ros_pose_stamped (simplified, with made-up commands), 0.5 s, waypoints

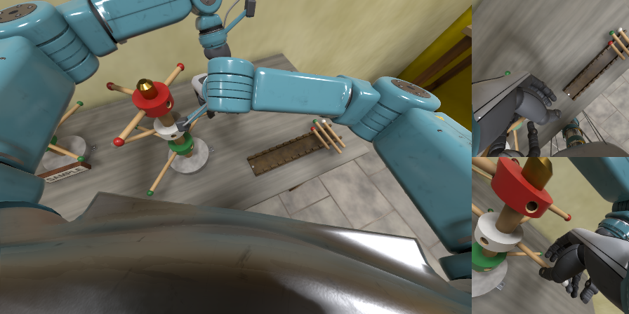R 427 126 231, 14 10 -98, 83 53 18, 24, tips 15 28 124, 21 66 125, 4 66 125. L 456 47 241, -74 -45 -50, -47 -19 86, 19, tips 15 -29 124, 21 -64 126, 5 -62 124. Base. Head 8 65. Camera 134 3 572, 42 6 -91, 14 -99 -1
right_pose: {position: {x: 0.4266, y: 0.1259, z: 0.2310}, orientation: {x: 0.480, y: 0.873, z: 0.079, w: 0.039}}
right_gripper: {position: 0.0236}
right_thumb: {thumb_x: 0.0145, thumb_y: 0.0276, thumb_z: 0.1241}
right_index: {index_x: 0.0205, index_y: 0.0662, index_z: 0.1251}
right_middle: {middle_x: 0.0043, middle_y: 0.0662, middle_z: 0.1248}
left_pose: {position: {x: 0.4561, y: 0.0473, z: 0.2409}, orientation: {x: 0.737, y: -0.456, z: -0.226, w: 0.445}}
left_gripper: {position: 0.0189}
left_thumb: {thumb_x: 0.0152, thumb_y: -0.0292, thumb_z: 0.1244}
left_index: {index_x: 0.0214, index_y: -0.0642, index_z: 0.1255}
left_middle: {middle_x: 0.0048, middle_y: -0.0620, middle_z: 0.1241}
base: {forward: 0.0000, left: 0.0000, turn_left: 0.000}
head: {pan: 0.140, tilt: 1.134}

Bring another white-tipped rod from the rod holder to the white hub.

right_pose: {position: {x: 0.4270, y: 0.1293, z: 0.2233}, orientation: {x: 0.480, y: 0.873, z: 0.077, w: 0.041}}
right_thumb: {thumb_x: 0.0147, thumb_y: 0.0278, thumb_z: 0.1242}
right_index: {index_x: 0.0205, index_y: 0.0663, index_z: 0.1251}
right_middle: {middle_x: 0.0044, middle_y: 0.0663, middle_z: 0.1248}
left_pose: {position: {x: 0.4547, y: 0.0514, z: 0.2411}, orientation: {x: 0.738, y: -0.454, z: -0.227, w: 0.445}}
left_gripper: {position: 0.0211}
left_thumb: {thumb_x: 0.0153, thumb_y: -0.0293, thumb_z: 0.1243}
left_index: {index_x: 0.0212, index_y: -0.0640, index_z: 0.1253}
left_middle: {middle_x: -0.0002, middle_y: -0.0672, middle_z: 0.1257}
base: {forward: -0.0003, left: 0.0005, turn_left: 0.001}
